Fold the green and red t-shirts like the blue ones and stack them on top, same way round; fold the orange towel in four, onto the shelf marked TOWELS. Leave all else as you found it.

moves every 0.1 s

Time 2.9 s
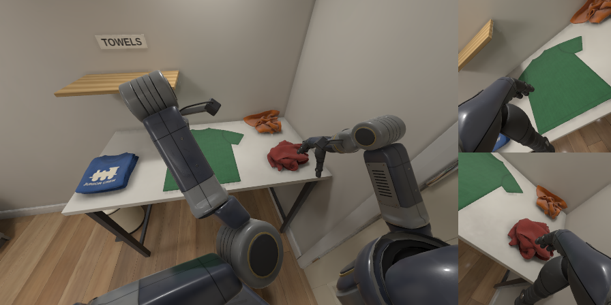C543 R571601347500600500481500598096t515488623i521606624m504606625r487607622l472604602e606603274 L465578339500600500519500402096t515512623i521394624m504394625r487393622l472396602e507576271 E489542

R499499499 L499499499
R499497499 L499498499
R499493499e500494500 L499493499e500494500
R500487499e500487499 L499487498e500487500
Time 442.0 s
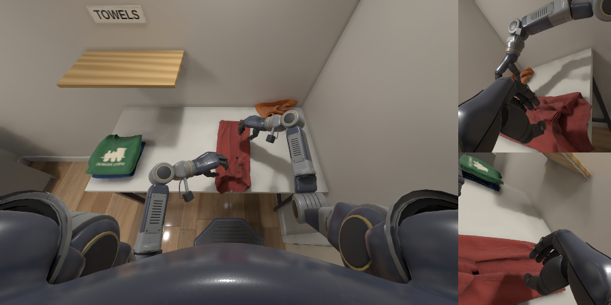C560 R517649359470595504420473554028t515525624i521569625m504569625r487569622l473571609e562626272 L490647312541590512426541447029t515475624i521432625m504431625r487431622l472429609e445627220 E500560

B437495500
B435495501
B435495501
B438495501
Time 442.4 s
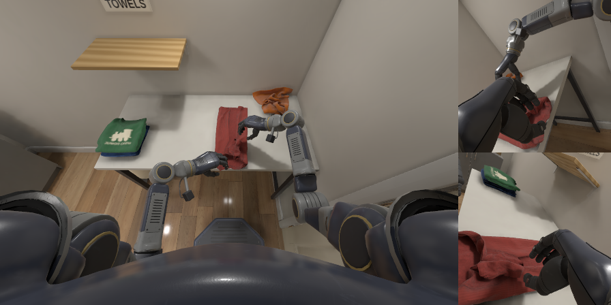C560 R517649360471595504420473554028t515525624i521569625m504569625r487569622l473571609e562626272 L490647313541590513426541446029t515475624i521432625m504431625r487431622l472429609e445627221 E500560

B443496501
B449496501
B458496500
B468497500
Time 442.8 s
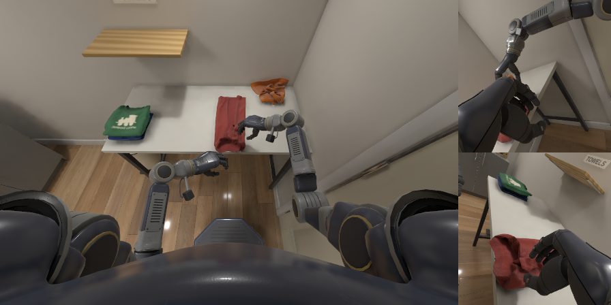C560 R517649361471595505420473554028t515525624i521569625m504569625r487569622l473571609e562625274 L490647314541590513426541447029t515475624i521432625m504431625r487431622l472429609e445628222 E500560

B478499500
B489500500
hold
hold
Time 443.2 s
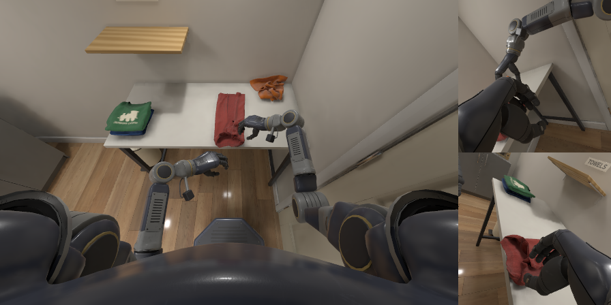C560 R517649361471595505420473554028t515525624i521569625m504569625r487569622l473571609e562626274 L490647314541590513426541447029t515475624i521432625m504431625r487431622l472429609e445628222 E500560

hold
hold
hold
hold
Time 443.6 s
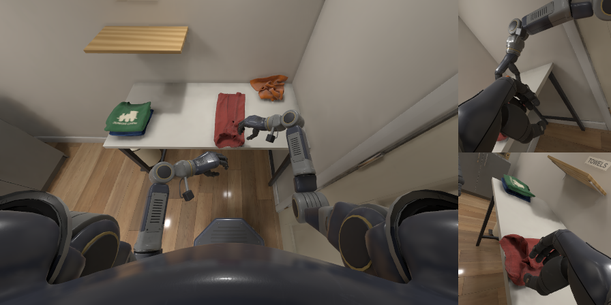C560 R517649360470595504420473554028t515525624i521569625m504569625r487569622l473571609e562626272 L490647313541590512426541446029t515475624i521432625m504431625r487431622l472429609e445627220 E500560

hold
hold
hold
R501499497501501501500t500498500i500502500m500502500r500502500l500502500 L498500502501499499500t500503500i500497500m500497500r500497500l500497500
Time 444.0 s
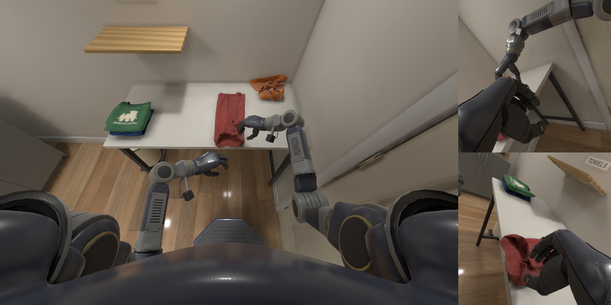C560 R517649360471595504420473554028t515525624i521569625m504569625r487569622l473571609e562625272 L490647313541590512426541446029t515475624i521432625m504431625r487431622l472429609e445627221 E500560

R501499495502503503500t500490500i500510500m500510500r500510500l500511500 L495502505502497498500t500511500i500489500m500489500r500488500l500489500
R502500492503505505500t500482500i500518500m500518500r500517500l500519500 L492504510502495496500t500519500i500481500m500482500r500486501l500481500
R503501489505507507500t500475500i500524500m500523500r500524500l500519499 L489506515503493494500t500525500i500476500m500476500r500479501l500478497
R504503486506509510500i500519500m500519500l500513497 L486508520505490493500r500482500l500485497
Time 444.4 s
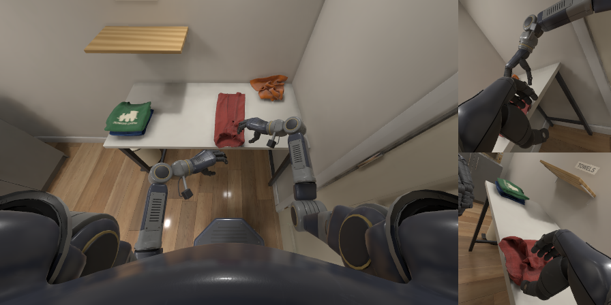C560 R518649358464593511427465558061t515509625i521586626m504586626r487586622l472589609e560628265 L487649318545587518432547443064t515492624i521413625m504414625r487416623l472411609e446627221 E500560

R504503485507510511500r500511499l500508497 L486509521506489492500r500487499
R503504486508511511500t500496500 L487509520506489491500t500503500i500497500l500497499
R502505488508511511500 L489510520505489491500
R502505489507510512500 L491511519505488492500
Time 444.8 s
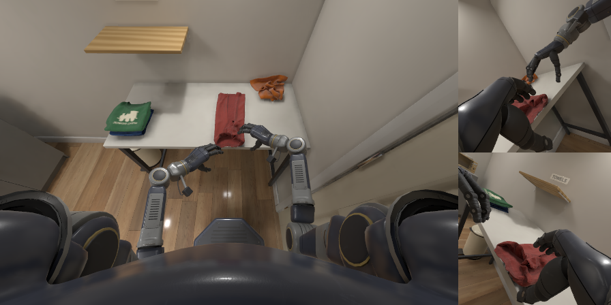C560 R519650353452583528444447564084t515497625i521596626m504597626r487596621l472597606e554631248 L482652328551579533449559437084t515503624i521404625m504404625r487403622l472403606e447627221 E500560

R502506491507510511500 L494511517506489492500
R501507493507509509500 L497511515506490493500
R499509495507508507500 L500511514506492495500
R498512496507507505500 L501512512506493496500
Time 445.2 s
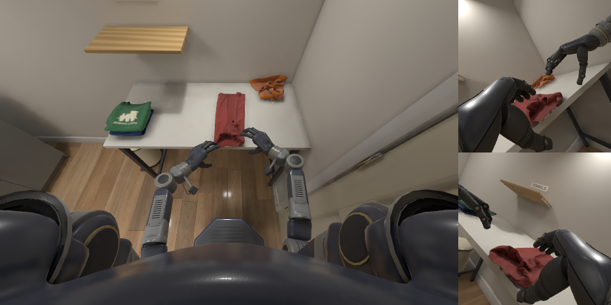C560 R519653351446572543461433564084t515497625i521596626m504597626r487597621l472597606e550631238 L480657336553570547465569437084t515503624i521403625m504404625r487403622l472403606e448628222 E500560

R497516496507507504500 L502513512506494496500
R497518496507507504500 L502513512506494496500
R496519496507507504500 L502513511506494497500
R496518497507506504500 L502513510507495497500
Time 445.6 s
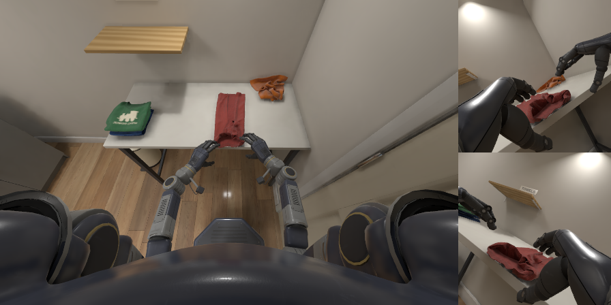C560 R518660350447564556473425560084t515497625i521596626m504597626r487597621l472597606e548630233 L481663342552563558475576440084t515503624i521403625m504404625r487403622l472403606e449629226 E500560

R496517497507506504500 L503512510507495497500
R498514498507506503500 L502511511505495497500
R498512500505504502500 L502509512504496498500
R499510504503502501500 L502507513
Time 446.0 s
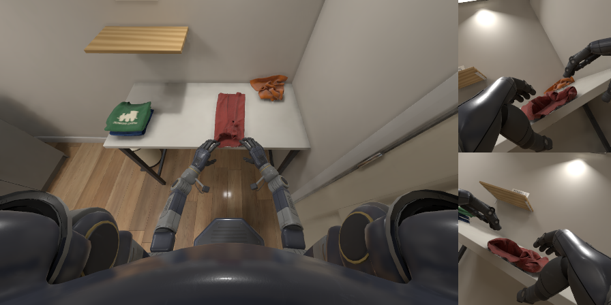C560 R517667349449556565481419555084t515497625i521596626m504597626r487597621l472597606e548630234 L482668347550555566482582445084t515503624i521403625m504404625r487403622l472403606e448630232 E500560

R499509508 L502507513
R498507512 L502506514
R498506514 L502505514
R499505514 L501504512
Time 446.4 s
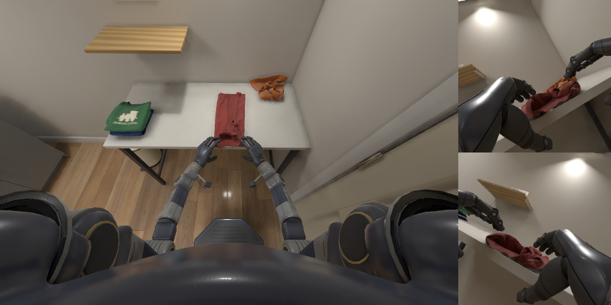C560 R516670354449555566482418554084t515497625i521596626m504597626r487597621l472597606e551631240 L482670353550555567483582446084t515503624i521403625m504404625r487403622l472403606e447631239 E500560

R499504513 L501503510
R500502510 L501501507
R500500506 L500501504
hold
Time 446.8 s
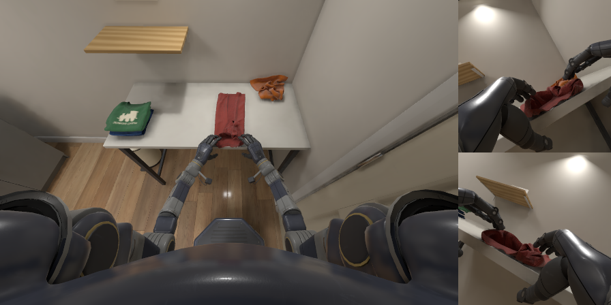C560 R516672359449555566481418554084t515497625i521596626m504597626r487597621l472597606e554631245 L483672357550555567482582446084t515503624i521403625m504404625r487403622l472403606e446631243 E500560

hold
hold
hold
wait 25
R499502499 L498500502
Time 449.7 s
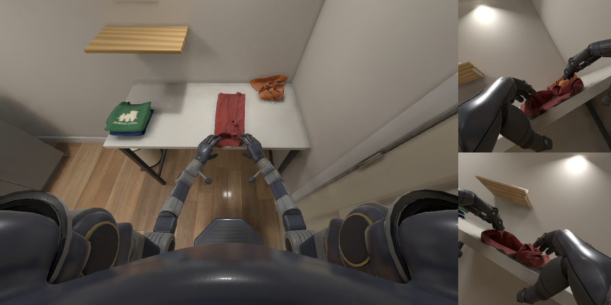C560 R516672359449555566481418554084t515497625i521596626m504597626r487597621l472597606e554631245 L482672357550555567482582446084t515503624i521403625m504404625r487403622l472403606e446631243 E500560

R498505499 L497501504
R499507500 L497504504
R500509500 L499507501
R500511499 L500510499
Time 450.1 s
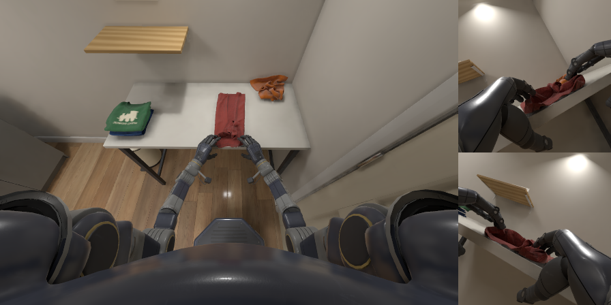C560 R515676359449555566481418554084t515497625i521596626m504597626r487597621l472597606e555631247 L482675359550555567483582445084t515503624i521403625m504404625r487403622l472403606e445631245 E500560

R500510498 L500511499
R500508498 L500511499
R500506499 L500509498
R500503497 L500505497
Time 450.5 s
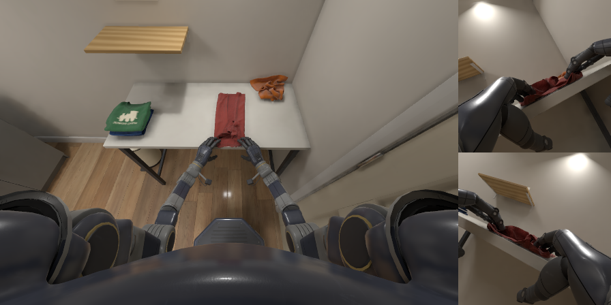C560 R515679359449555566481418554084t515497625i521596626m504597626r487597621l472597606e555631250 L481679358550555567483582446084t515503624i521403625m504404625r487403622l472403606e445631248 E500560

R500500494 L500501495
R500499491m500499500 L500500493
R500500489 L500499492
R500500489 L500499491
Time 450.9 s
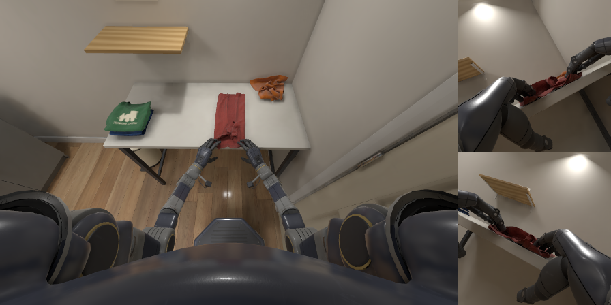C560 R515679356449555566481418554084t515497625i521596626m504597626r487597621l472597606e554631247 L482679356550555567482582446084t515503624i521403625m504404625r487403622l472403606e445631246 E500560

R500500489 L500500491
R500499491 L500499492
R500499493 L500499494
R500499496
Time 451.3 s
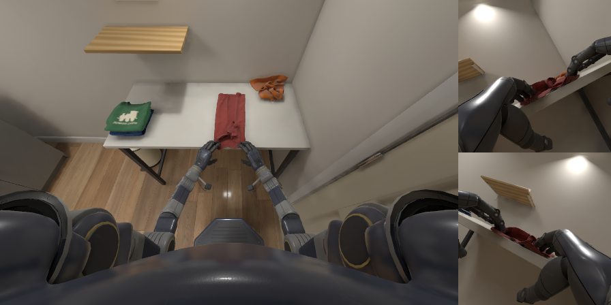C560 R515679352449555566481418554084t515497625i521596626m504597626r487597621l472597606e553631243 L482679353550555567483582445084t515503624i521403625m504404625r487403622l472403606e446631243 E500560

hold
hold
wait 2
R500497500 L500497499
R500494500 L500494499
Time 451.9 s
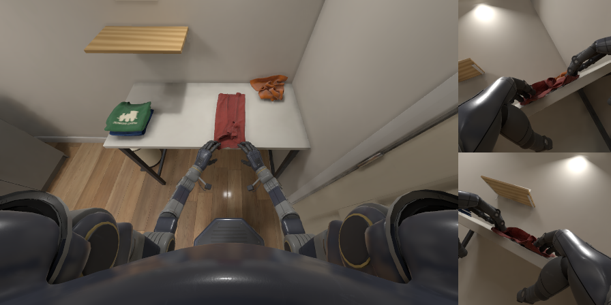C560 R515679352449555566481418554084t515497625i521596626m504596626r487597621l472597606e553631243 L482679353550555567482582446084t515503624i521403625m504404625r487403622l472403606e446631243 E500560

R501491501 L500491501
R501488503 L500489502
R500490506 L500491504
R500494509 L500495506
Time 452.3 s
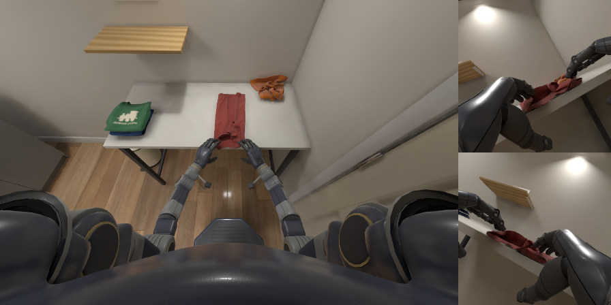C560 R515675354449555566481418554084t515497625i521596626m504596626r487597621l472597606e552631242 L482675354550555567482582445084t515503624i521403625m504404625r487403622l472403606e446631242 E500560

R500498513 L500498510
R500501514 L500500511
R500503509 L500503508
R499505503 L500506502
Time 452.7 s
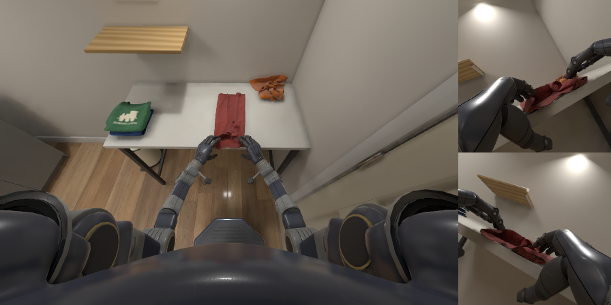C560 R515675359449555566481418554084t515497625i521596626m504596626r487597621l472597606e554631247 L481675358550555567482582445084t515503624i521403625m504404625r487403622l472403606e445631246 E500560

R499508499 L500509499
R500511499 L500510498
R501510499 L500509499
R501506499 L500506500
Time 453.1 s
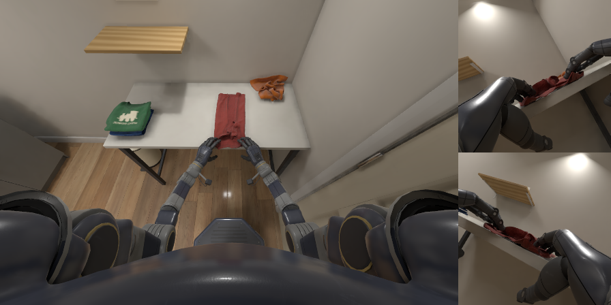C560 R515679359449555566481418554084t515497625i521596626m504597626r487597621l472597606e555631251 L482679359550555567483582446084t515503624i521403625m504404625r487403622l472403606e445631249 E500560

R500503498 L500503498
R500501495 L500501496
R500501492 L500501493
R500500490 L500500491
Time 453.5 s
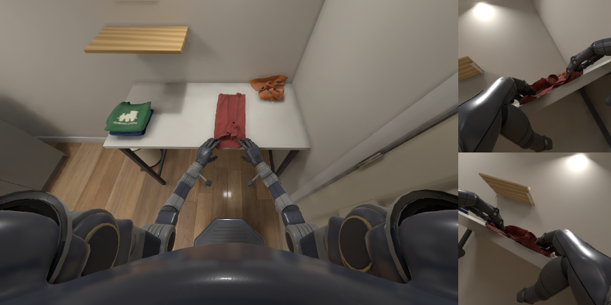C560 R515680358449555566481418554085t515497625i521597625m504599625r487597621l472597606e555631249 L482680357550555567483582446085t515503624i521403625m504402625r487402622l472403606e445631248 E500560

R500500488m501497500 L500500491
R500500488m501496500 L500500491m500502501r501502500
R499500489r501499501 L500500491m500503501
R500500490m500496500 L500500492r501503500
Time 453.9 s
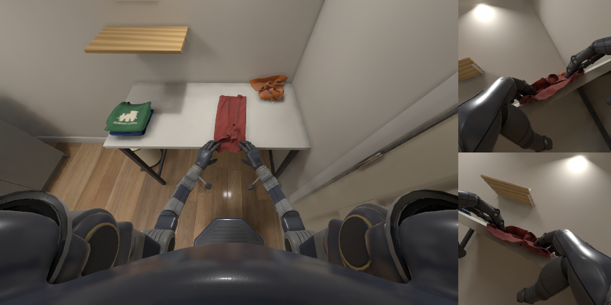C560 R515680353449555566481418554085t515497625i521597625m504598625r487597621l472597606e553631245 L482680354550555567482582446085t515503624i521403625m504402626r488402621l472403606e446631245 E500560

R500500491m500496500 L500500494m500503500
R500500494m500495500 L500500495m500503500r500502500
hold
R500501498r499499500 Lm500503500r499502500
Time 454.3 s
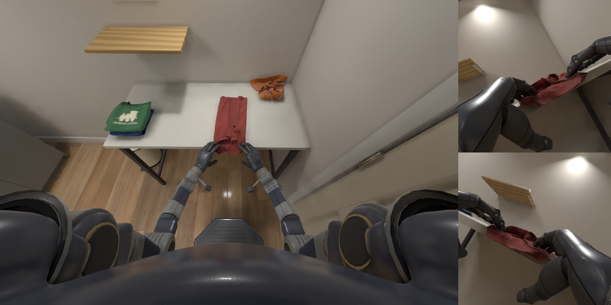C560 R515680351449555566481418554084t515497625i521597625m504597625r488597622l472597606e552631242 L482680352550555567482582446084t515503624i521403625m504403626r488403621l472403606e446631243 E500560

Rm499495500
hold
Lm500503500
hold
Rm500494500
R500499500t500504500i500495500m500498500r500496500l500496502 L501499500t500495500i500505500m500506500r500507500l500504502
R500495502m500499500 L501495501m500505500r500506500
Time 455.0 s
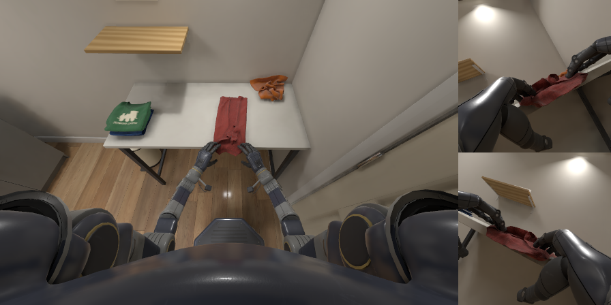C560 R515680351449555566481418554081t515499625i521594626m504597625r487595622l472595607e552631242 L482680352550555567482582446080t515500624i521406625m504405625r487405621l472405607e446631243 E500560

R500493503r500496500l500496502 L502493501t500495500i500505500m500505500r500506500l500504502
R500494502t500503500i500495500r500496500l500496501 L501494501t500495500i500505500m500505500r500506500l500504502
R500495502t500503500i500495500r500496500l500496501 L501495501t500495500i500505500m500505500r500506500l501504501
R500495502t500503500i500495500r500496500l500494501 L500496501t500495500i500505500m500505500r500506500l500505501
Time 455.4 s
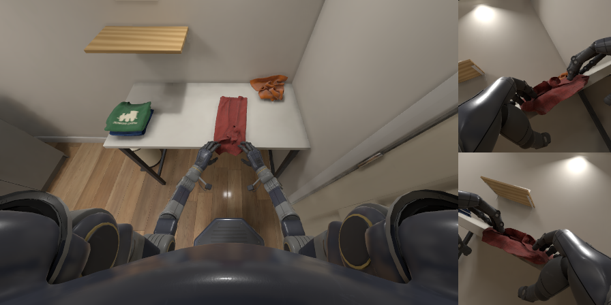C560 R515678352449555566481418554075t515503625i521589625m504596625r487591622l473588609e552631242 L482678353550555567482582445069t515495624i521412625m504411625r487412621l472410609e446631242 E500560

R500496501t500503500i500495500r500495500l500498500 L500496501t500496500i500505500m500505500r500506500l500506500
R500496501t500503500i500495500r500495500l499500499 L500496501t500496500i500505500m500505500r500505500l500506500
R500496501t500503500i500495500r500495500l499503498 L500496501t500496500i500505500m500505500r500505500l500505500
R500496501t500503500i500495500r500495500l499503498 L500496501t500496500i500505500m500505500r500505500l500506500
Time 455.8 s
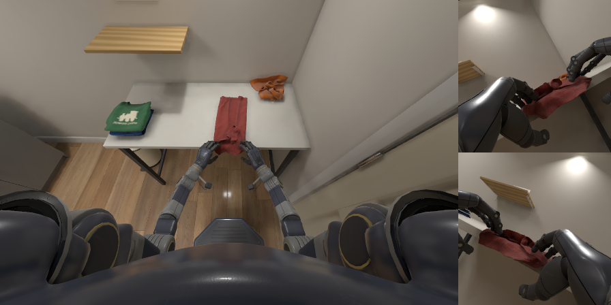C560 R515676353449555566481418554068t515506625i521582625m504596625r487585622l473582611e552631241 L482676354550555567482582445057t515490624i521418625m504417625r487419621l472418609e446631242 E500560

R500496501t500503500i500495500r500495500l499503498 L500496501t500496500i500505500m500505500r500505500l500506500
R500496502t500504500i500495500r500495500l499508498 L500496501t500496500i500505500m500505500r500505500l500505500
R500496502i500495500r500495500 L500497501t500496500i500505500m500505500r500505500l500505500
R500496501t500504500i500495500r500495500 L500497501t500496500i500505500m500505500r500505500l500506500
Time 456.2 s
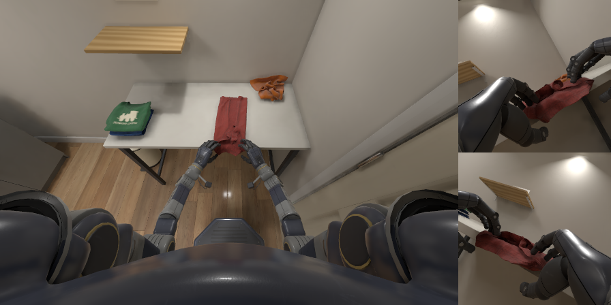C560 R515675354449555566481418554061t515510625i521576625m504596625r487579622l472589609e552631242 L482675354550555567482582445046t515485624i521424625m504423625r487425621l472425609e446631242 E500560

R500497501t500504500i500495500r500495500 L500496501t500496500i500505500m500505500r500504500
R500497501t500504500i500495500r500495500 L500496501t500496500i500505500m500505500r500504500l500505500
R500496501t500504500i500495500r500495500 L500496501t500495500i500505500m500505500r500504500l500505500
R500496501t500504500i500495500r500494500 L500496501t500495500i500505500m500505500r500504500l500505500
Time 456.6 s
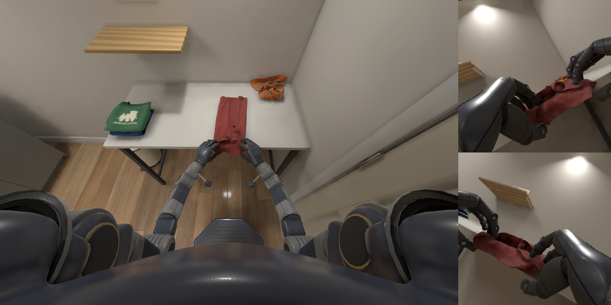C560 R515674354449555566481418554054t515514625i521571625m504596625r487573622l472590609e552631242 L482674355550555567482582445037t515481624i521430625m504429625r487429621l472430609e446631242 E500560

R500497501t500504500i500495500r500494500 L500496501t500495500i500505500m500505500r500504500l500505500
R500496501t500504500i500495500r500494500 L500497500t500495500i500505500m500505500r500504500l500505500
R500496500t500504500i500495500r500494500 L500497499t500495500i500505500m500505500r500504500l500505500
R500497499t500504500i500494500r500494500 L500497499t500495500i500505500m500505500r500504500l500505500
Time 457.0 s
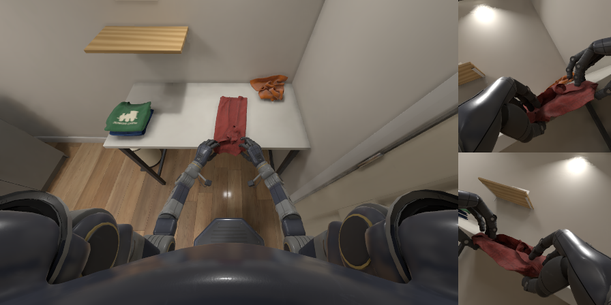C560 R515672355449555566481418554046t515519625i521564626m504596625r487565622l472590609e552631241 L482672355550555567482582445023t515474625i521437625m504435625r487435621l472437609e446631241 E500560

R500498498t500504500i500494500r500494500 L500497499t500495500i500505500m500505500r500504500l500505500
R500498498t500504500i500494500r500494500 L500497498t500495500i500505500m500505500r500504500l500505500
R500497498t500504500i500494500r500494500 Lt500495500i500505500m500505500r500504500l500505500
R500497498t500505500i500494500r500494500 L500498498t500495500i500506500m500506500r500504500l501505500
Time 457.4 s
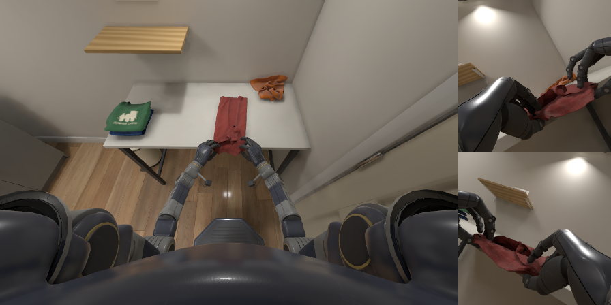C560 R515671355449555566481418554038t515524625i521557626m504596625r487558622l472590609e552631241 L482671355550555567482582446012t515469625i521443626m504441626r487439621l472443609e446631241 E500560

R500498498t500505500i500494500r500494500 L500497498t500495500i500506500m500506500r500504500l501505500
R500498498t500505499i500493499r500494500 L500497498t499495500i500506500m500506500r500504500l500505500
R500497498t500505500i500493499r500494499 L500497498t499495500i500506499m500506499r500505500l500505500
R500497498t500504500i500494499r500494499 L500498497t500494499i500506498m500506499r500505500
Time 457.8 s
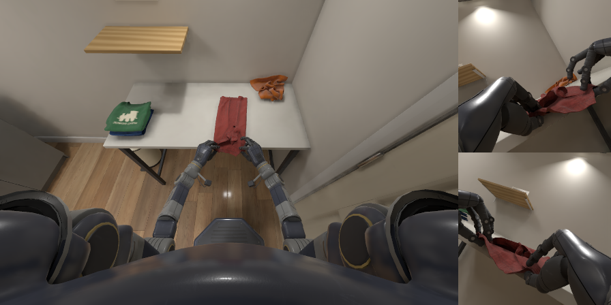C560 R515671354449555566481418554029t515529624i521550625m504596625r487552622l472590609e551631240 L482670355550555567483582446002t515464625i521448626m504447626r487444621l472449609e446631240 E500560

L500498497t500493499m500507499r500505500
R501498499t499504500r500497500 Lt500495499i500503499m500504499r500506500
Rt499505500 Lt501488496i499506498m500504497r500506500
R500499499 Lt502477491i498512495m500507495
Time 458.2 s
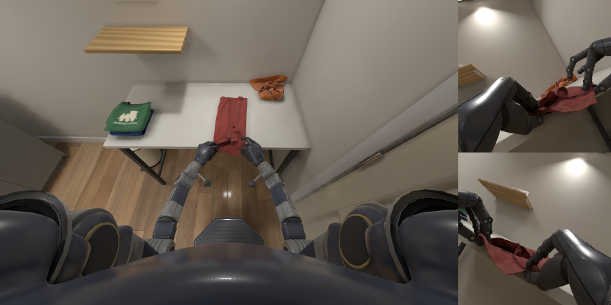C560 R515670354449555566481418554025t515531625i521547625m504596625r487547622l472590609e551631239 L482670354550555567482582446000t515463625i521449626m504448626r487451622l472451609e446631239 E500560

Rt500507499 Lt504468485i498517492m501510494
Rt500508499 Lt504469486m501510495
Rt500504499r500502500
Rt501512496i499494497m500496500r500518500
Rt502522491i498488495m500493500l501499500
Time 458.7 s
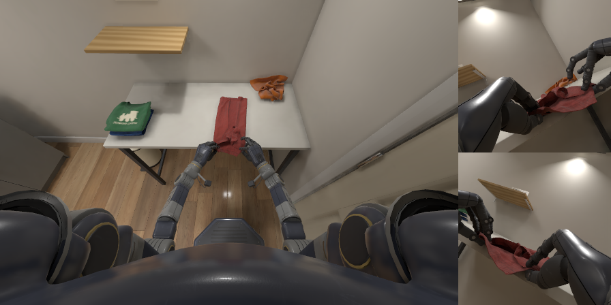C560 R515670354449555566481418554022t515533625i521547625m504594625r487556622l472591609e551631239 L482670354550555567482582446000t514462625i520448626m505448626r487452622l472451609e446631239 E500560

Rt503531486i498484492m500491500
hold
Rr500501500l500498501
Rt505526488m500498500
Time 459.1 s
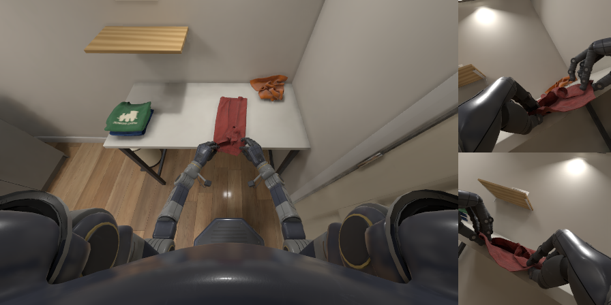C560 R515670354449555566481418554014t512540623i520551626m504587625r487565622l472589609e551631239 L482670354550555567482582446000t514462625i520448626m505448626r487452622l472451609e446631239 E500560

Rt506525489
Rl500501500
Rr500499500
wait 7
R500499500
hold
hold
hold
hold
hold
Rm500499500
Rt505515494i499488495m500494501l500498501
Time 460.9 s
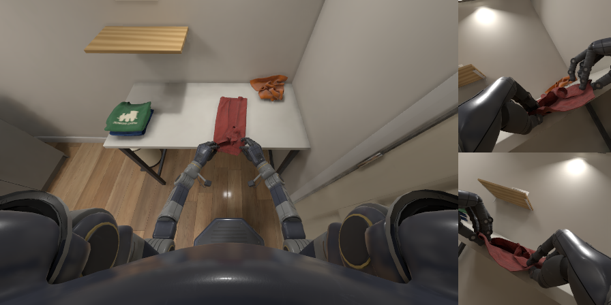C560 R515670354449555566481418554012t512541623i520551626m504586625r487564622l472588610e551631239 L482670354550555567482582446000t514462625i520448626m505448626r487452622l472451609e446631239 E500560

R500499500t504500499i501503499m500486501r500501500l500487501
Rt504489501i501514500m500483500r500502500l500483500
Rt504486502i501513499m500485499
R500499499t503485502i500513499
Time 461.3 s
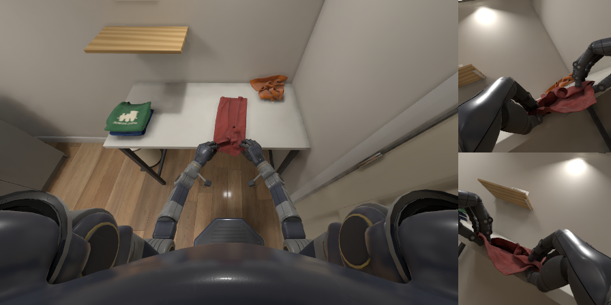C560 R515670354449555566481418554019t515531624i521563625m504567625r487566622l472571610e551631240 L482670354550555567482582446000t514462625i520448626m505448626r487452622l472451609e446631239 E500560

Rt500494501i500505500l500496499
Rt500499500i500501500m500499500
Rt500505499i500498500r500495500l500493500
R500499500t501512497i500495499m500498499
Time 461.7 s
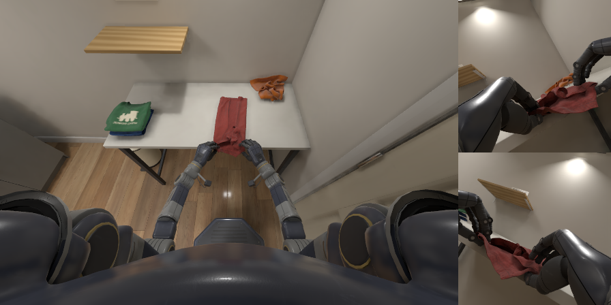C560 R515670354449555566481418554021t515529624i521565625m504565625r487564622l472566609e551631239 L482670354550555567482582446000t514462625i520448626m505448626r487452622l472451609e446631239 E500560

Rt501517495i500492498m500497499
R500498500t501512497i500494499
R500498500t500505499r500499500l501499500
Rt499497501i500501500r500498500l501498500
R500499500t499495502i500501501
Rt499495502i500502501m500500501r500498500l500498500
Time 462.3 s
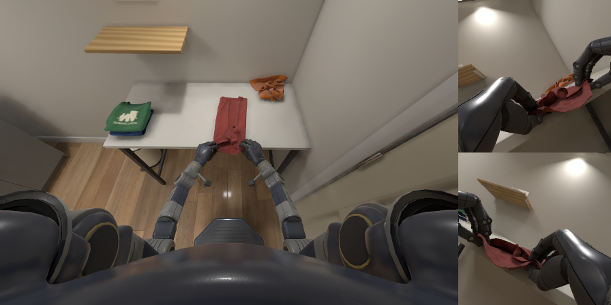C560 R515669355449555566481418554007t516539622i521560624m504563624r487560622l473562610e551631240 L482670354550555567482582446000t514462625i520448626m505448626r487452622l472451609e446631239 E500560

R500499500t500495502
Rt500497501r500499500l500499500
Rt500498501m500499500r500499500l500499500
Rt499493501i500504500m500503500r500507500l500507500
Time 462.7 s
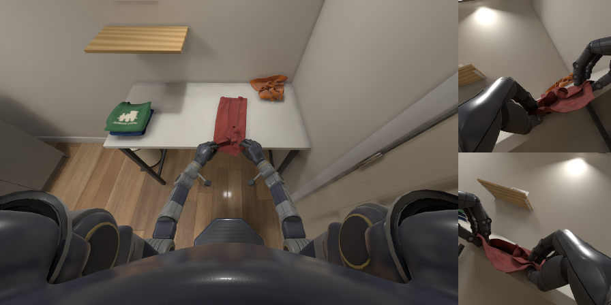C560 R515669355449555566481418554012t515534624i521562625m504563625r487558622l473560610e551631240 L482670354550555567482582446000t514462625i520448626m505448626r487452622l472451609e446631239 E500560

Rm500503500l500507500
hold
Rt500498500
hold
Rt501502500m500499500r500498500l500497500
Rt500505500i500497500m500495500r500495500l500494500
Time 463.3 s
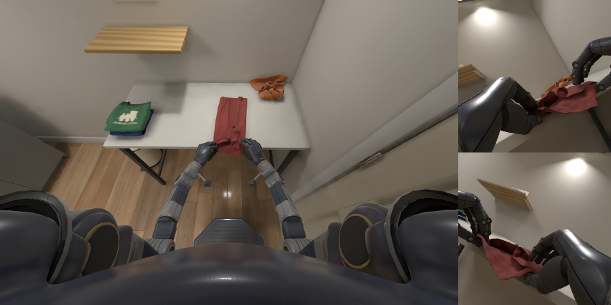C560 R515669355449555566481418554021t515529624i521565625m504566625r487565622l472567610e551631240 L482670354550555567482582446000t514462625i520448626m505448626r487452622l472451609e446631239 E500560

Rr500495500
Rt500504500i500497500m500495500r500494500l500494500
Rt500504500i500496500m500495500r500494500l500494500
Rm500495500r500494500l500494500
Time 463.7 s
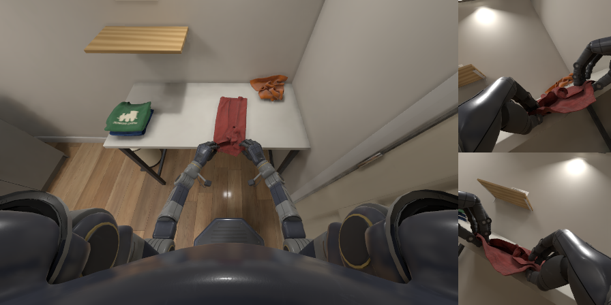C560 R515669355449555566481418554011t515534624i521562625m504559625r487558622l472559610e551631240 L482670354550555567482582446000t514462625i520448626m505448626r487452622l472451609e446631239 E500560

Rt500504500i500496500m500495500r500494500l500494500
Rt500504500i500496500m500495500r500494500l500494499
Rt500504500i500496500m500495500r500494500l500494499
Rt500504500i500496500m500495500r500494500
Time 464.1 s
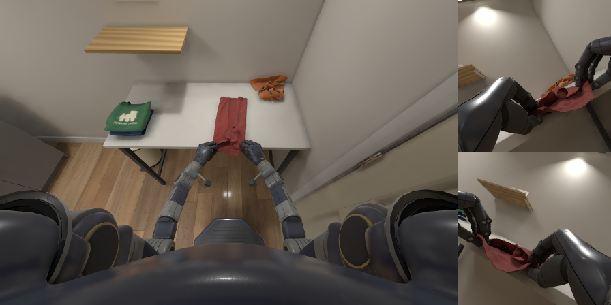C560 R515669355449555566481418554003t515537624i521558625m504555626r487552622l472552609e551631240 L482670354550555567482582446000t514462625i520448626m505448626r487452622l472451609e446631239 E500560

Rt500505500i500495500m500494499
Rt500506500i500495500m500493499
Ri500494500
Rt500504499i500493499
